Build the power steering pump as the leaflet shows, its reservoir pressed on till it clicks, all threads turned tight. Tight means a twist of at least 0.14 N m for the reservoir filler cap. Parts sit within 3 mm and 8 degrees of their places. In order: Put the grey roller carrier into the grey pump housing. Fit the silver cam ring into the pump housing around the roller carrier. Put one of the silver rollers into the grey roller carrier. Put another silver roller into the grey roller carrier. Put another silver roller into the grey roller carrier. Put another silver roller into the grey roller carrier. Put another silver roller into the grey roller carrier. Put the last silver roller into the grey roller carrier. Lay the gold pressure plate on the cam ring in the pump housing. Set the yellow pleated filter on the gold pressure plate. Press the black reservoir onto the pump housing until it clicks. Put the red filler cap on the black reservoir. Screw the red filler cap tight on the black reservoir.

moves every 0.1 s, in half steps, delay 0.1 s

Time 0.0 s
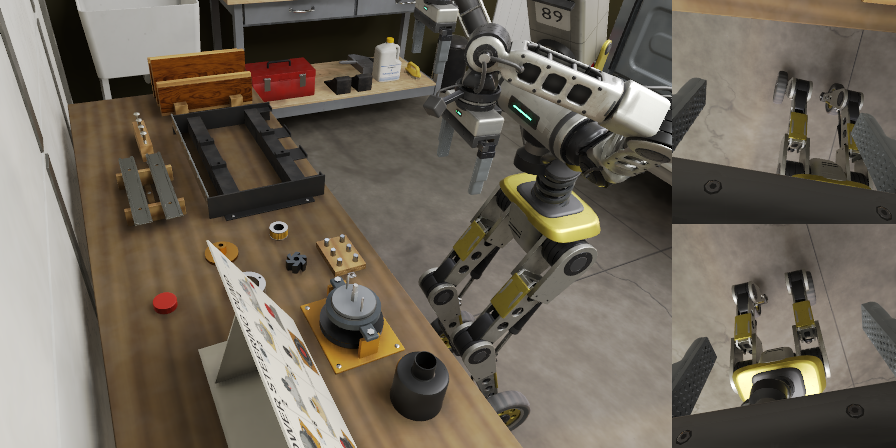C539 R559610538500600500471500596110e577573606 L561622443500600500471500596110e628586424

hold
B503500503
B512500511
B525500522
B538501533
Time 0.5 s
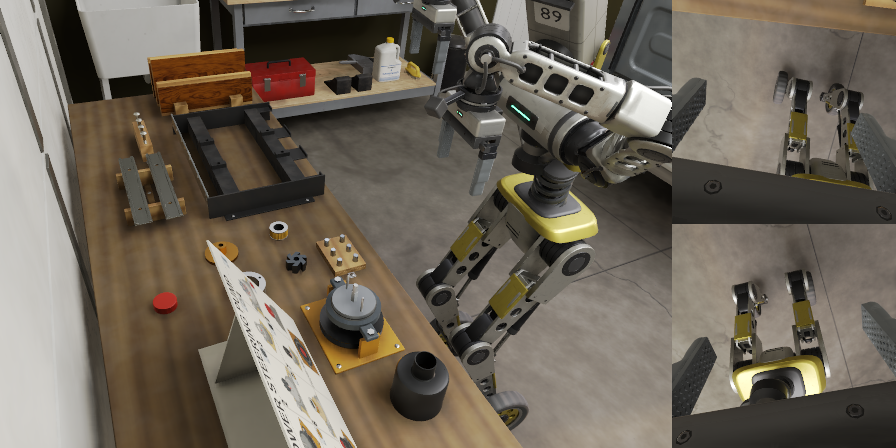C539 R555610534499600500468500595110e570573602 L560622440500600500468500595110e627586422

R495502496 B548502541
L499502496 B555503548
B561503553
B564503556
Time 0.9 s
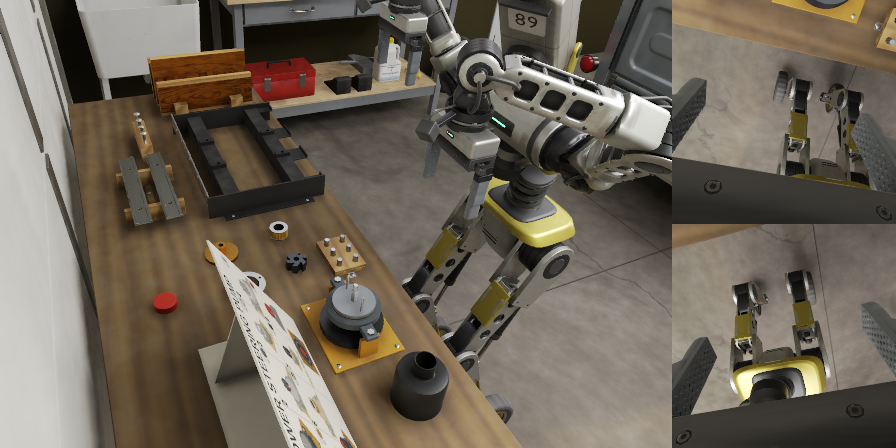C539 R534610513500600500455500589110e539573583 L553622420500600500455500589110e622586413

B564503556
B561503554
B556503550
B548503544
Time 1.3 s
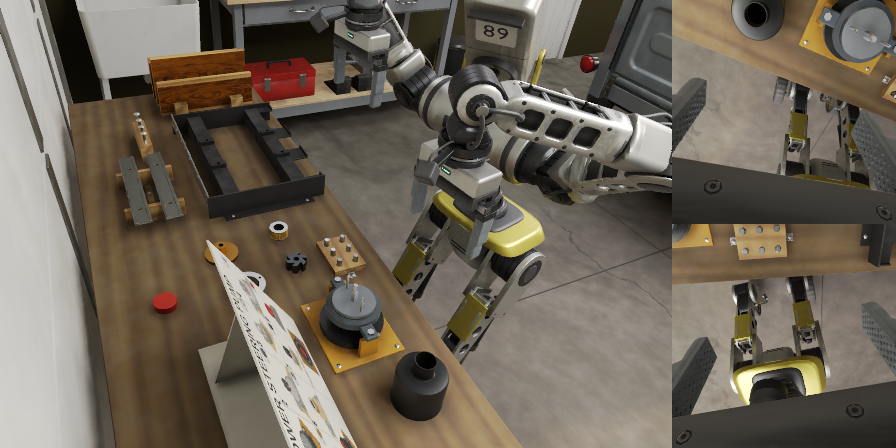C539 R514610486500600500441500581110e508573555 L548622397500600500441500581110e617586401

B539502536
L502498503 B529501526
B517500514
L500498503
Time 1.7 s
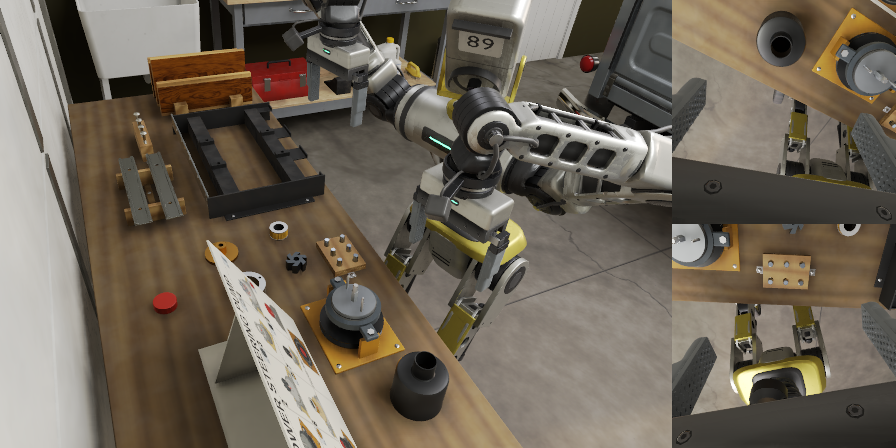C539 R506610470500600500435500576110e494573539 L547622384500600500435500576110e616586395

L501498504
hold
hold
hold
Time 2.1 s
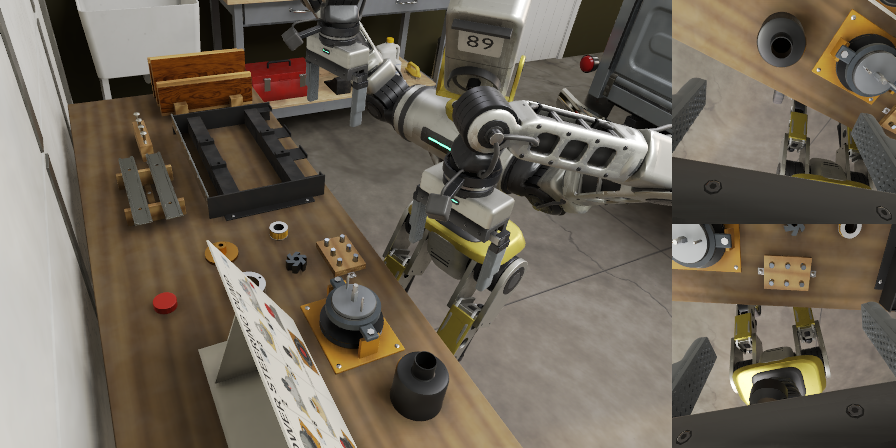C539 R506610471500600500435500576110e495573540 L547622385500600500435500576110e616586395

R498500501
hold
hold
hold
R480532489504514495482
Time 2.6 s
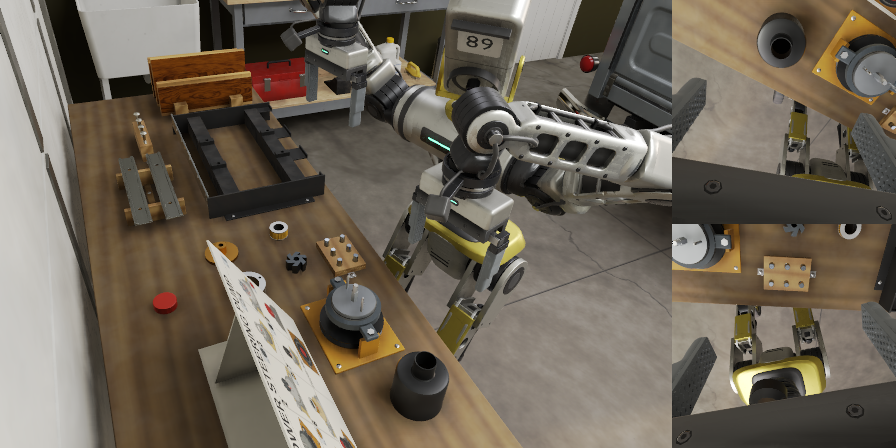C539 R506610471500600500435500576110e494573540 L547622385500600500435500576110e616586395

R461566479508530490500
R449592472508536487500e468526476
R449602472506534488500e468530476
R452608473506534488500e464536474
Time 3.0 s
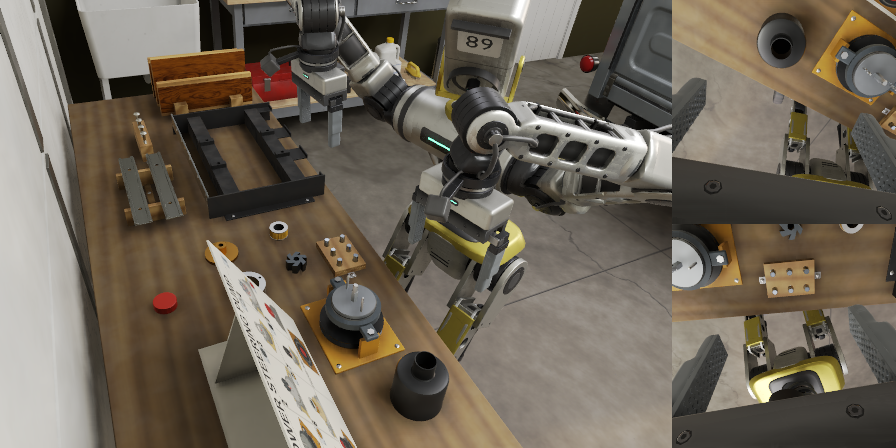C539 R498625466508600504452500588092e488578535 L547622385500600500435500576110e616586395

R453608472505534487500e463542472
R453608472505534487500e463544472
R454608473504534488500e465548471
R454608473501536487500e457564474
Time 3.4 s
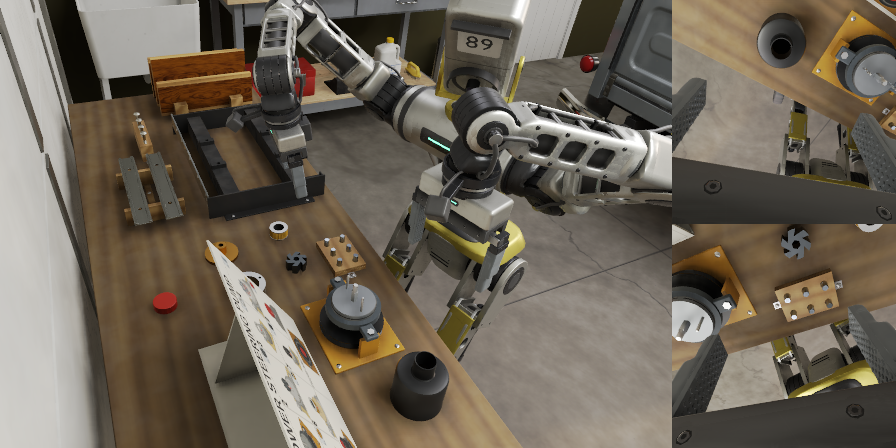C539 R487649461519598505476499597092e480588528 L547622385500600500435500576110e616586395

R453610472500536486500e457574477
R453610472500534486500e464574474
R455608471501534487500e467582477
R457604469498534487500
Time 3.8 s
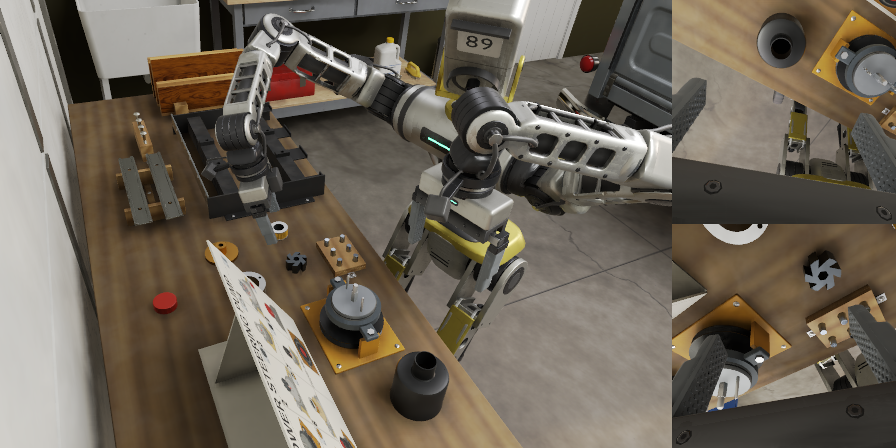C539 R476675454531595499505499600092e472605523 L547622385500600500435500576110e616586395

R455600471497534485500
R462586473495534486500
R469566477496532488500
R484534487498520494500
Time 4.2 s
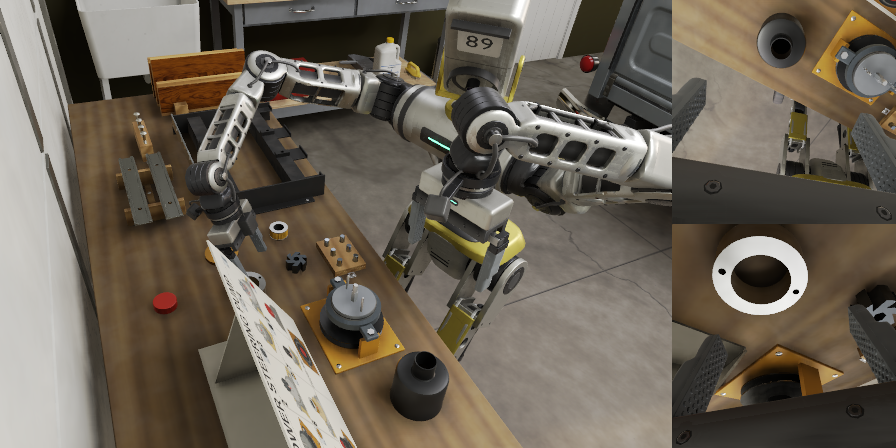C539 R469693449539591489527500596092e468620519 L547622385500600500435500576110e616586395

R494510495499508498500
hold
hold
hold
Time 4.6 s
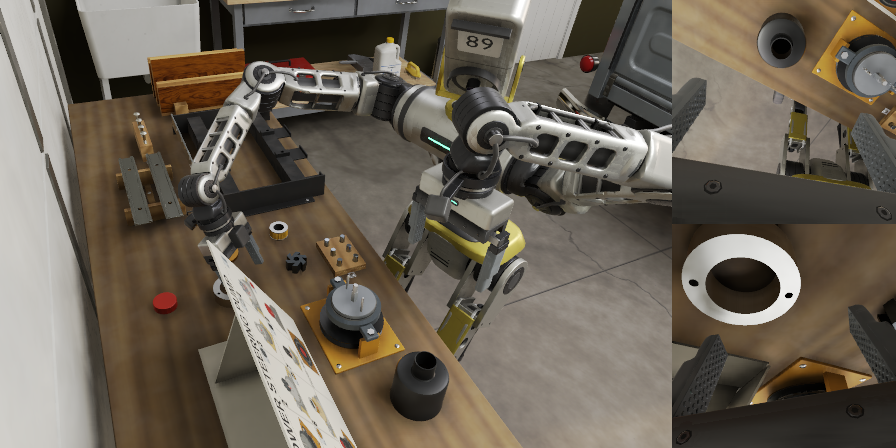C539 R467696447540590486533500594092e468621519 L547622385500600500435500576110e616586395

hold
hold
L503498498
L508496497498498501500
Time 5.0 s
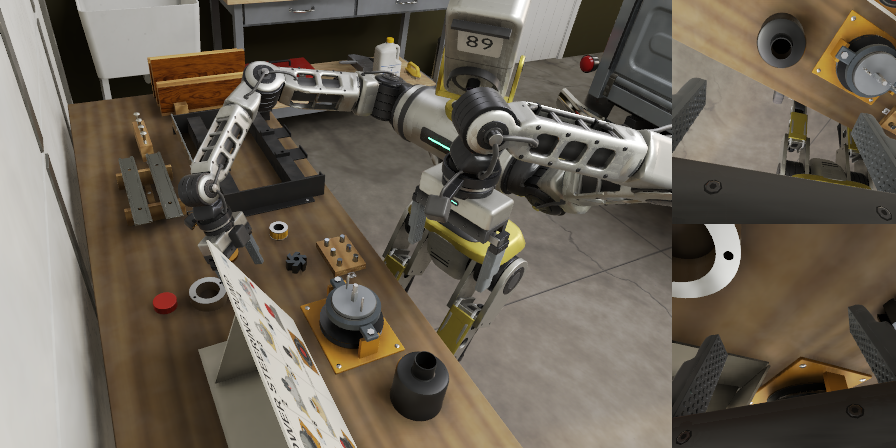C539 R467696447540591486533500594092e468621519 L547622385500600500435500576110e616586395

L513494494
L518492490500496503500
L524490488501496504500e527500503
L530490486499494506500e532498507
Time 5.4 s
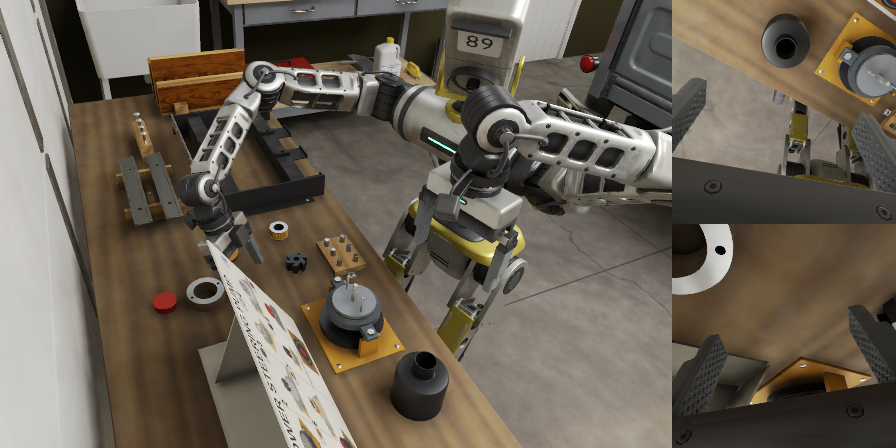C539 R467696447540591486533500594092e468621519 L550621384498600499433499574110e620586395

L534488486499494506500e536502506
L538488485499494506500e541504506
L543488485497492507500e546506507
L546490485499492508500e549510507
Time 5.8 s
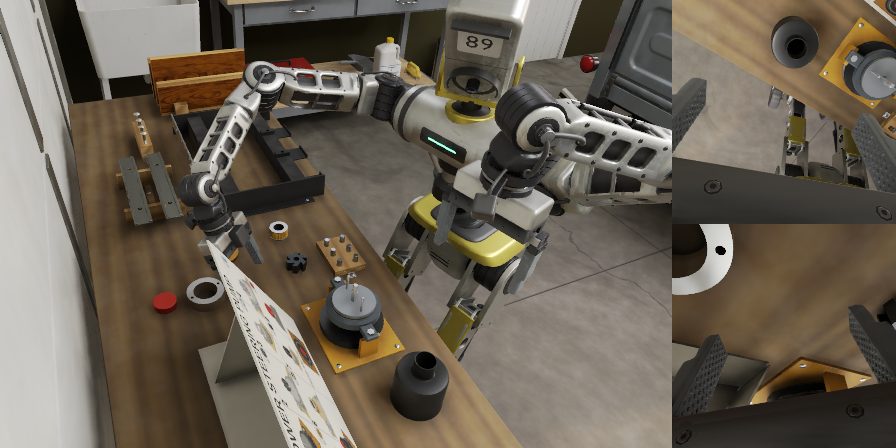C539 R467695447540590486533500594092e468621519 L559618380493600498429496571110e629587396

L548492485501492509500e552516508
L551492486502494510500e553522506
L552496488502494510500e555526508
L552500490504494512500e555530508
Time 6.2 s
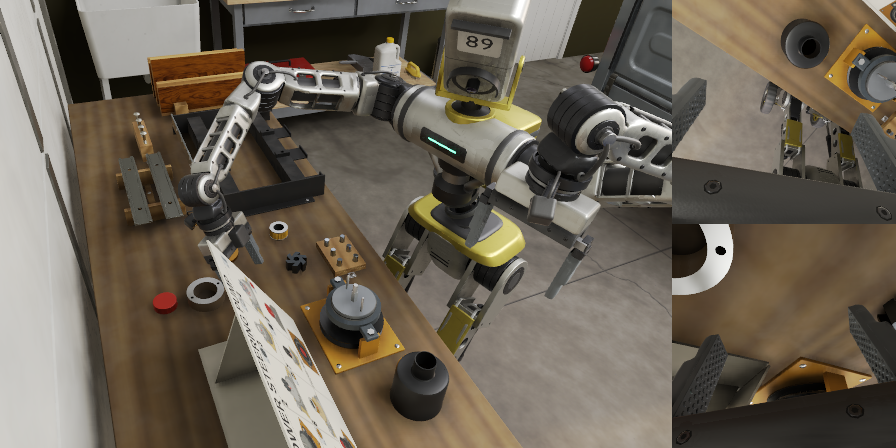C539 R467696447540590486533500594092e468621519 L568616377486599499427490567110e641592398

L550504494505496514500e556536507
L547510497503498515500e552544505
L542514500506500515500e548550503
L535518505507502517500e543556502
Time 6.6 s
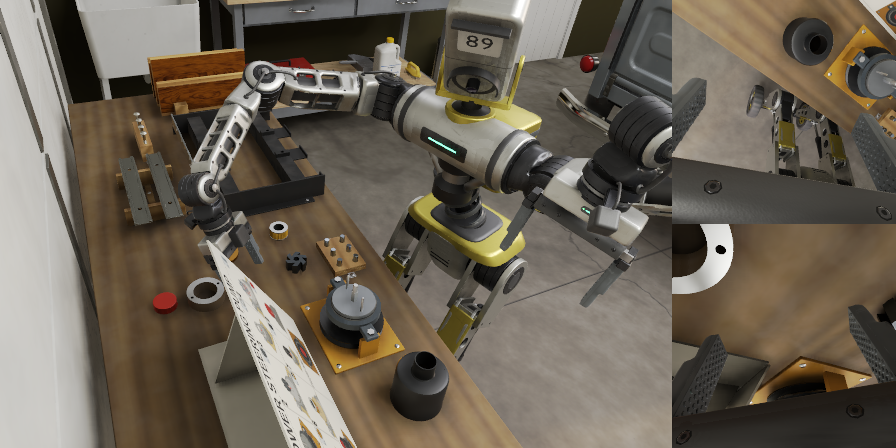C539 R467696447540590486533500594092e468621519 L579618376475597501427480565110e652601399

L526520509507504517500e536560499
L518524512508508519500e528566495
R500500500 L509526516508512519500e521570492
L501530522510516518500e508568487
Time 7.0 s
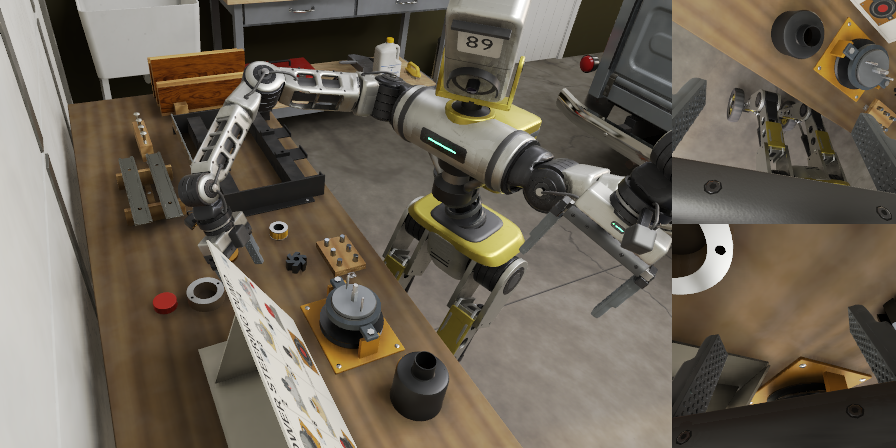C539 R467695447540590486533500594092e468621519 L584622378462592508433466567110e659616398

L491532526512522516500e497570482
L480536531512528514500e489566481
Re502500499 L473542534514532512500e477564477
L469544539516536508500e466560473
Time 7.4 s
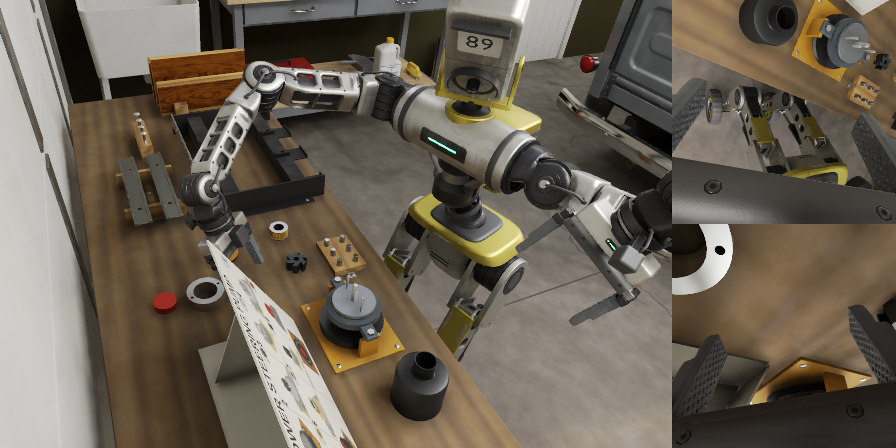C539 R467696447540591486533500594092e468621519 L581630384454586523451454574110e656631394

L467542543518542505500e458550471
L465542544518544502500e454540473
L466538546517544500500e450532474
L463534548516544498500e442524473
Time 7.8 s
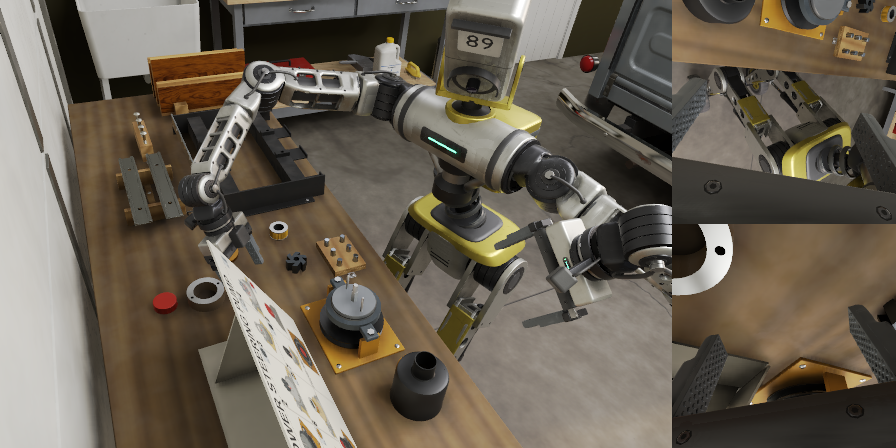C539 R467696447540591486533500594092e468621519 L574639394462580547477442578110e646640388

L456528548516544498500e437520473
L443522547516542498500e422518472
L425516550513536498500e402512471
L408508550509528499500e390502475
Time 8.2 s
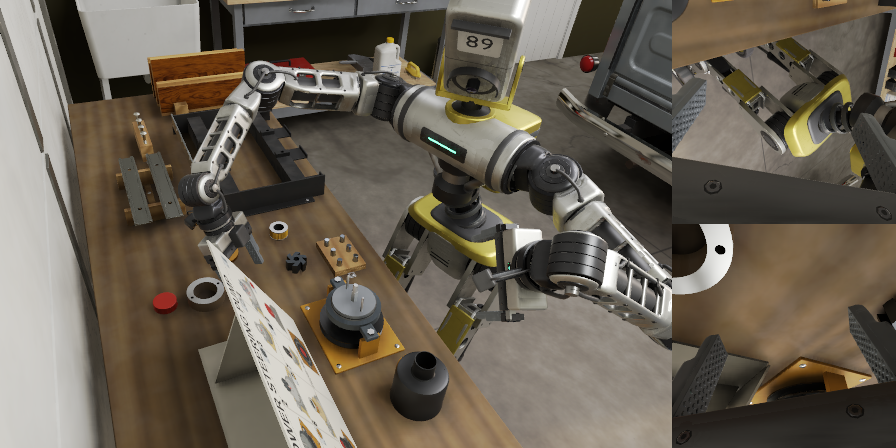C539 R467696447540591486533500594092e468621519 L563644404482573566501433575110e629644382

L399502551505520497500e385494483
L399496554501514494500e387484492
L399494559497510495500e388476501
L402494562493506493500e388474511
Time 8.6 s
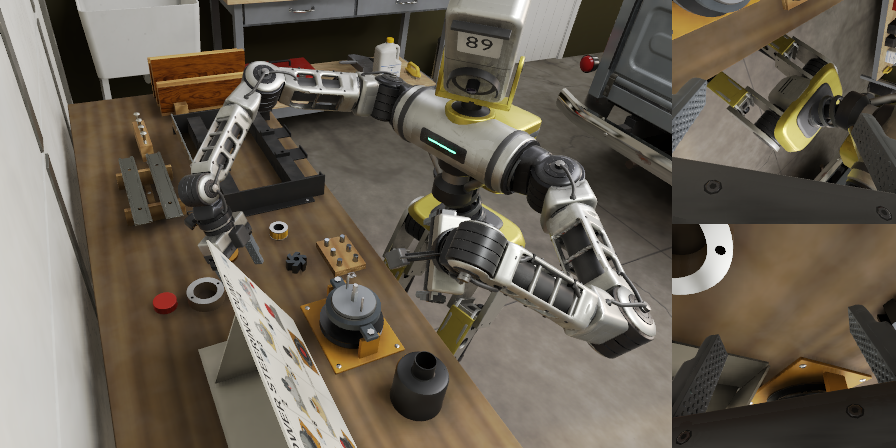C539 R467696447540591486533500594092e468621519 L541644416495572569510431572110e604641380

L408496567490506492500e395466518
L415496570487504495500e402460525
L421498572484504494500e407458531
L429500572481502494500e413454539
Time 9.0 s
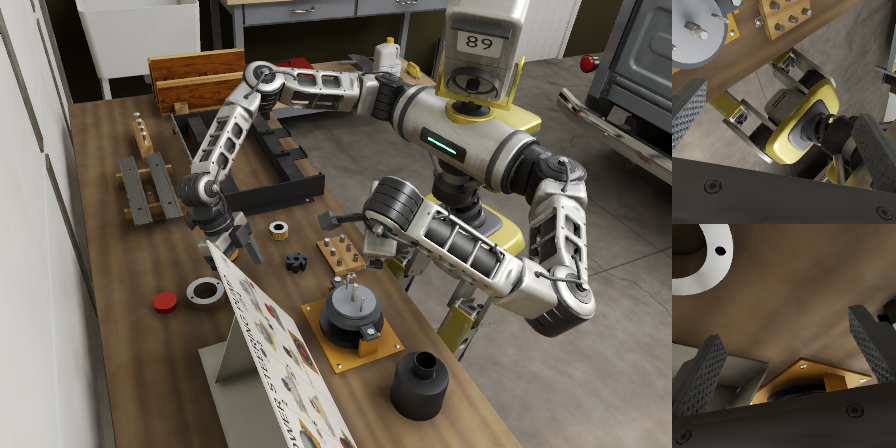C539 R467696447540591486533500594092e468621519 L520643433503579561510439578110e581632385

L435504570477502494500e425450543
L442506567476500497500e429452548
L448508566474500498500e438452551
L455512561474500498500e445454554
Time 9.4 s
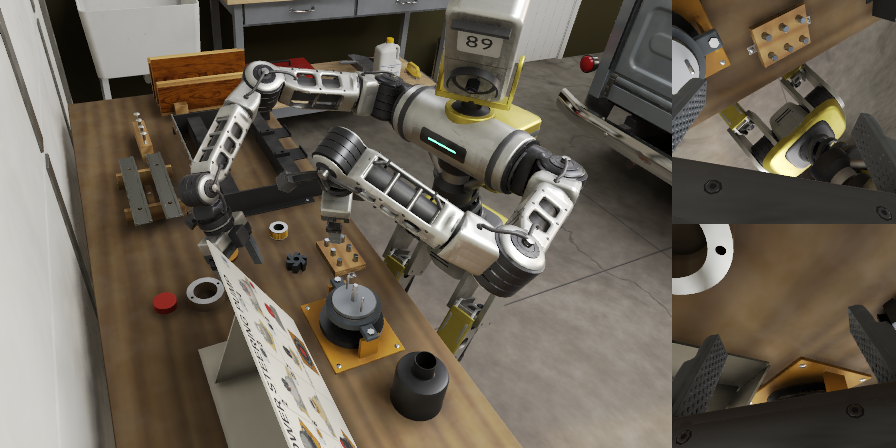C539 R467696447540591486533500594092e468621519 L509644446507587548509451587110e565622396

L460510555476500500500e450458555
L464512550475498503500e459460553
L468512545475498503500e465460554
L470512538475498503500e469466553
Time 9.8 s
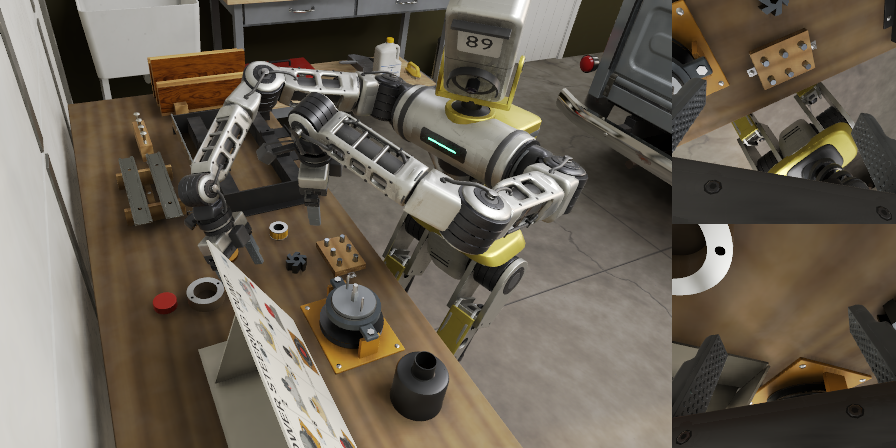C539 R467696447540591486533500594092e468621519 L500647458507595530509469595110e556613408

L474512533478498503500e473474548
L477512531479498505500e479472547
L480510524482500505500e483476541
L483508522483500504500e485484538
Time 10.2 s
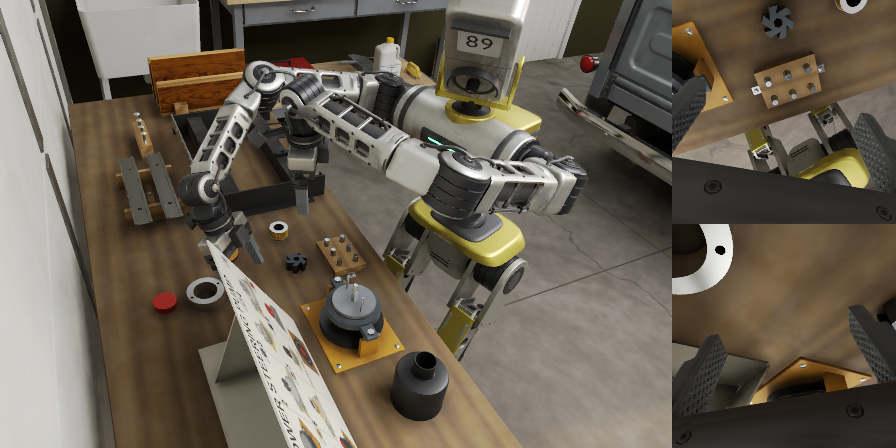C539 R467696447540591486533500594092e468621519 L494650465504599512508487599110e551607418

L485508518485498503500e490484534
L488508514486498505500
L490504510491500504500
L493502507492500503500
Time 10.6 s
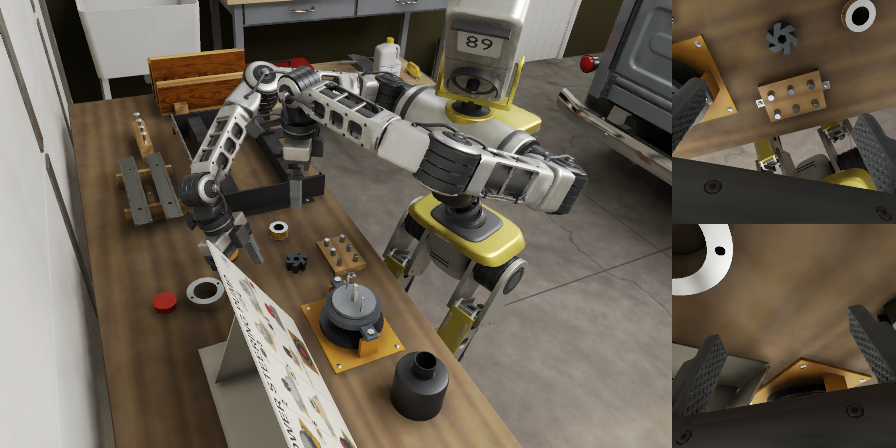C539 R467696447540591486533500594092e468621519 L492651468501600503508497600110e549604424

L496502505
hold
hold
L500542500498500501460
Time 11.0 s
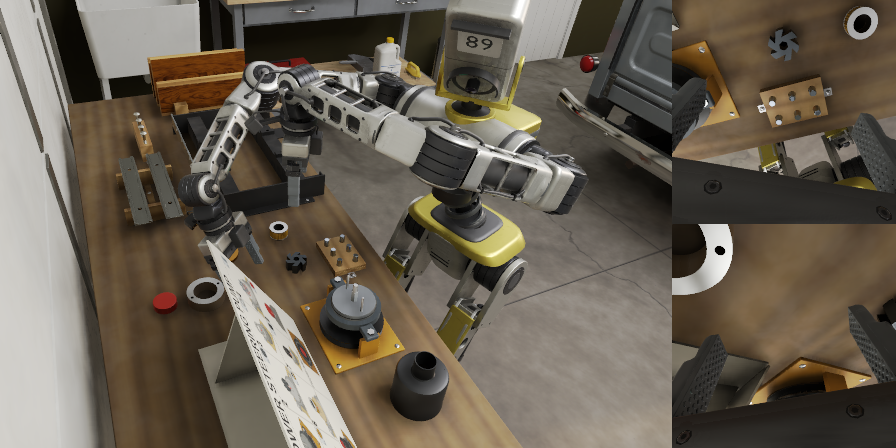C539 R467696447540591486533500594092e468621519 L491652469500600500508500600110e548604426

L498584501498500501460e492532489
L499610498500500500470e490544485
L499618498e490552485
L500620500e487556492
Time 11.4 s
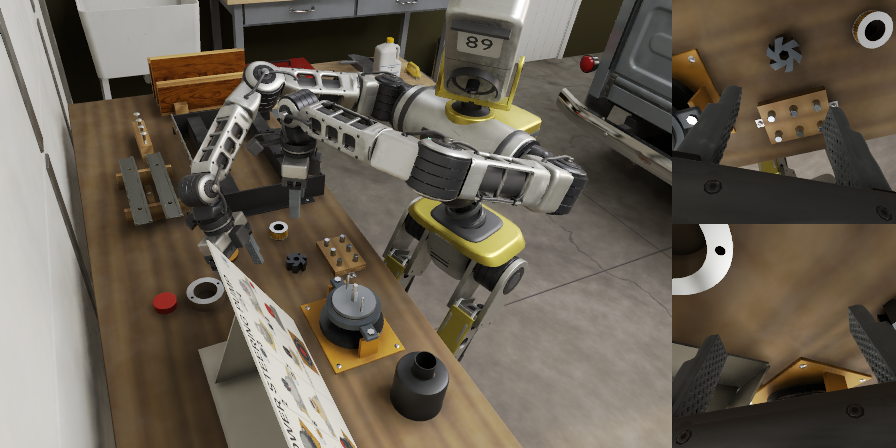C539 R467696447540591486533500594092e468621519 L491670469500600500508500600062e546613423

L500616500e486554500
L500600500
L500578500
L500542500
